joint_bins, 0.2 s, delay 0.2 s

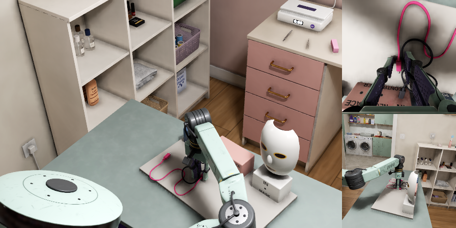R joints 40 100 -81 92 -82 97 -124, 773 60 861, 6 0 -100, 5 100 0, 24. Torso joints 553. Base. Camera -252 -547 2091, 64 45 -63, 54 -84 -4

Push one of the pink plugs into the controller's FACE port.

128 128 128 128 128 128 128 0 128 128 128 128
